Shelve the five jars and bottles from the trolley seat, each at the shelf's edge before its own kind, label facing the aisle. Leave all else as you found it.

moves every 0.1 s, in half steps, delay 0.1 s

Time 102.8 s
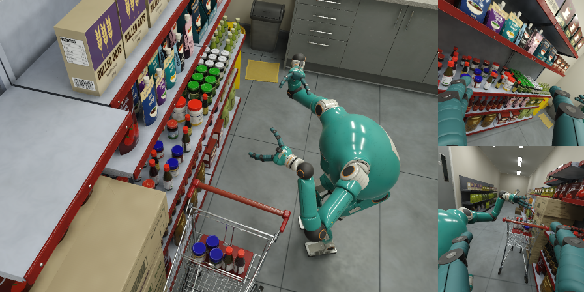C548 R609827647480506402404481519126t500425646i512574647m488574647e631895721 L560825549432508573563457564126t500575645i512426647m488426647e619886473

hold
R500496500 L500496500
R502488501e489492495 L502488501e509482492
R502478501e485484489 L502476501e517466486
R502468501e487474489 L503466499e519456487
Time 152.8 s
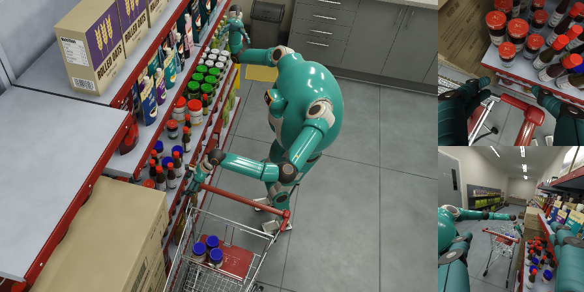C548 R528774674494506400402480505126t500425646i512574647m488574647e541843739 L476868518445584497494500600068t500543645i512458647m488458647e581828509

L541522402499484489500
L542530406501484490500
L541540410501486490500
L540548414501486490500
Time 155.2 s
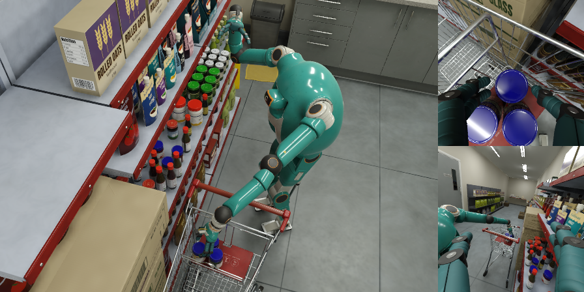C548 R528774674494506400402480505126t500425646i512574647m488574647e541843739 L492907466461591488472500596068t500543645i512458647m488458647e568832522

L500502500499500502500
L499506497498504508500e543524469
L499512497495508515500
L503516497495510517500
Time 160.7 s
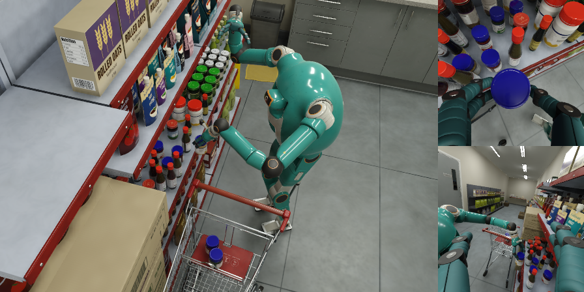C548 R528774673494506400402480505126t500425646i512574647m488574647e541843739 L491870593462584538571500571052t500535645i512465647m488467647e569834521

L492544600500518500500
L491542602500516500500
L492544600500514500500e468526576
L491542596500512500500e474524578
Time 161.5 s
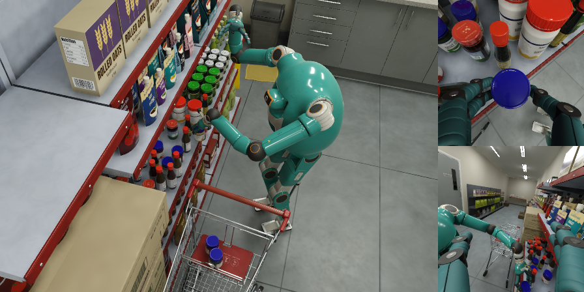C548 R528774674494506400402480505126t500425646i512574647m488574647e541843739 L488889635471584545584500555052t500535645i512465647m488467647e555843551

L495518542
L497512530
L498504518
hold
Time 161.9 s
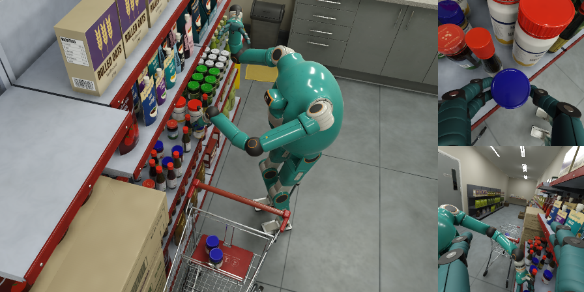C548 R528774674494506400402480505126t500425646i512574647m488574647e541843739 L487893644471584546584500555052t500535645i512465647m488467647e554845560

hold
hold
hold
L488506498
L475510499
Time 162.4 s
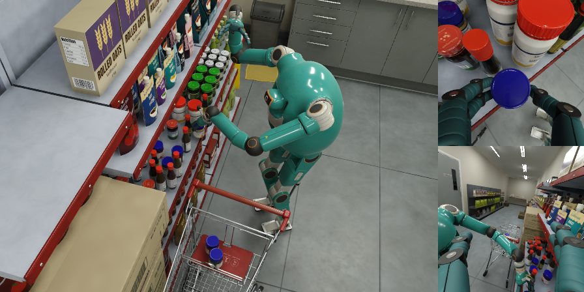C548 R528774674494506400402480505126t500425646i512574647m488574647e541843739 L487893644470584546584500555052t500535645i512465647m488467647e554845560

L467506504
L468500509
L475498507
L482500505
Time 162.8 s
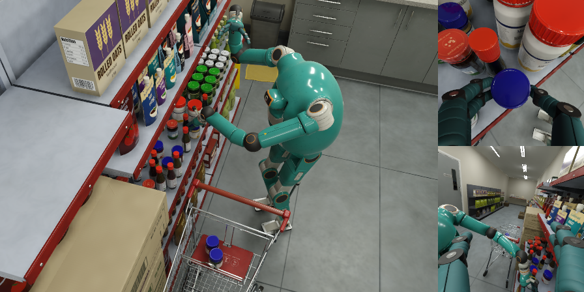C548 R528774674494506400402480505126t500425646i512574647m488574647e541843739 L480895645471584546584500555052t500535645i512465647m488467647e552843565

L496504501
L506506500
L509510499
L504512499
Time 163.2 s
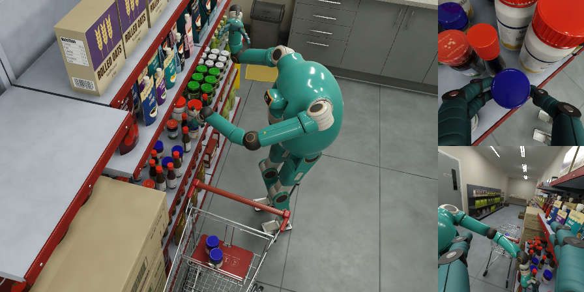C548 R528774674494506400402480505126t500425646i512574647m488574647e541843739 L479896645470584546584500555052t500535645i512465647m488467647e552843567

L501512498
L500508500
hold
L502506501
hold
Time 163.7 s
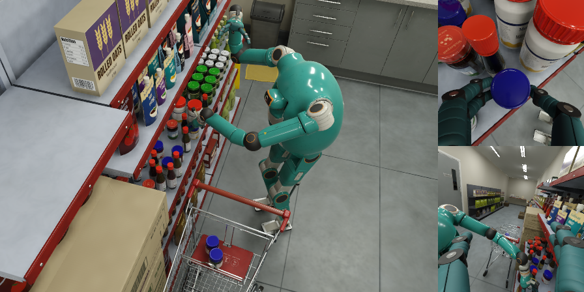C548 R528774673494506400402480505126t500425646i512574647m488574647e541843739 L480898645470584546584500555052t500535645i512465647m488467647e552844567

L503506499498502499500
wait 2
L501504498t500485497i500513498m500510498
L500504500t500494499i500505499m500504499
Lt500501500i500499500m500499500
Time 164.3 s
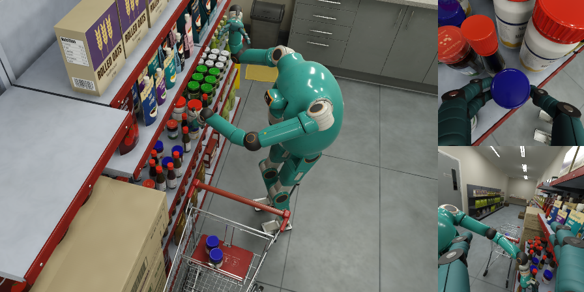C548 R528774673494506400402480505126t500425646i512574647m488574647e541844739 L480898645470584546584500554052t500535645i512465647m488467647e552844567

Lt500502500i500498500m500498500
Lt500503500i500497500m500497500
Lt500504500i500496500m500496500
Lt500506500i500494500m500492500
Li500497500m500494500
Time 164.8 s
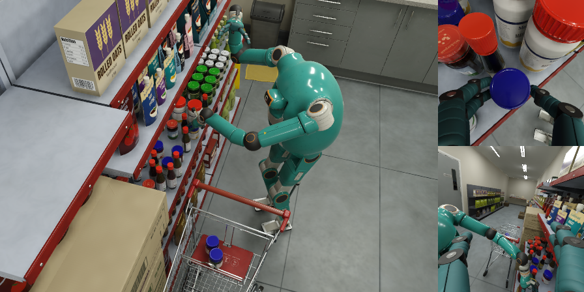C548 R528774674494506400402480505126t500425646i512574647m488574647e541843739 L480898645471584546584500554059t500538645i512461646m488464647e552844568

hold
L504490493m500499500
L512470481
L525456462500498500500
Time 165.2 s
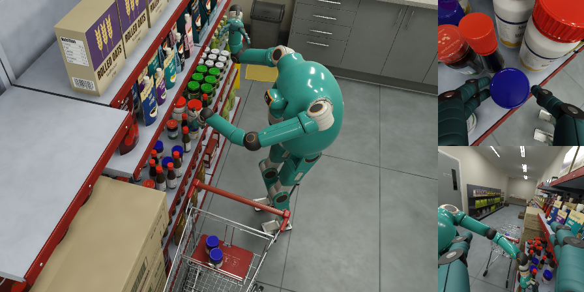C548 R528774674494506400402480505126t500425646i512574647m488574647e541843739 L480897645471584546584500554068t500543645i512458647m488458647e552844567

L535450442500494500500e516500421
L543456423500488500500
L546464412501478498500
L541468404499472497500
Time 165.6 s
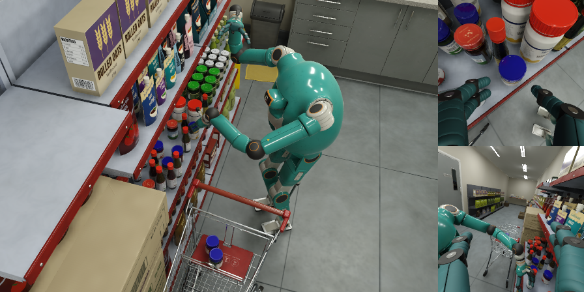C548 R528774674494506400402480505126t500425646i512574647m488574647e541843739 L487888633468584544581501558068t500543645i512458647m488458647e555843551

L534470399499468497500
L523472398499466497500
L514474402499464497500
L511476405499462496500e534494450
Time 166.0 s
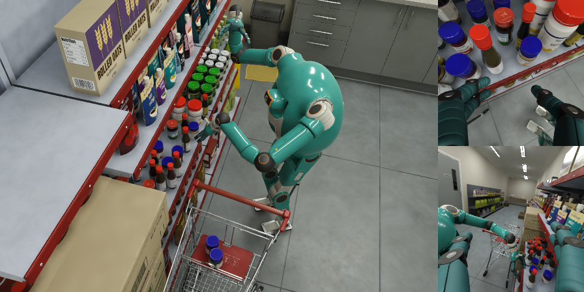C548 R528774674494506400402480505126t500425646i512574647m488574647e541843739 L493882614460584536568500573068t500543645i512458647m488458647e564842532

L507476410499462496500
L506480414497462497500
L505478416497462497500
L509482419499462497500
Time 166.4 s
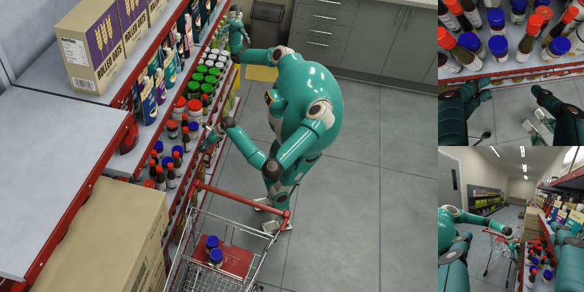C548 R528774674494506400402480505126t500425646i512574647m488574647e541843739 L495877594454585524545499589068t500543645i512458647m488458647e571840522

L508482421499462497500
L508482421499464497500
L507480423501464498500
L509484423501462496500
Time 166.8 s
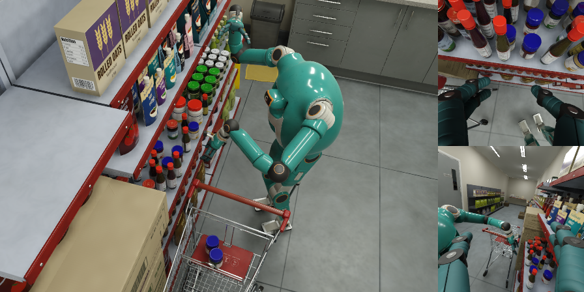C548 R528774674494506400402480505126t500425646i512574647m488574647e541843739 L497873576451586509518500598068t500543645i512458647m488458647e576837515

L509484425499462496500
L507484423499462497500
L507482423499462497500
L507486423501462496500
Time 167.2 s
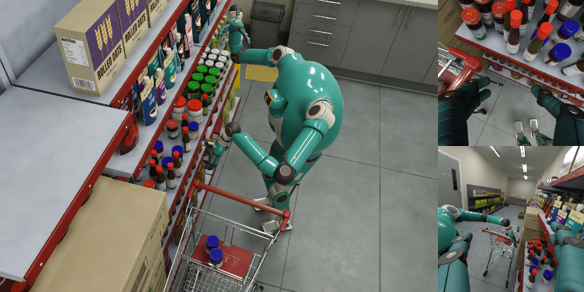C548 R528774674494506400402480505126t500425646i512574647m488574647e541843739 L499868557452587494487500599068t500543645i512458647m488458647e581833511

L505486422501462498500e514492488
L506490420501462498500e516494488
L506496420501462498500e516494490
L507502418501462498500
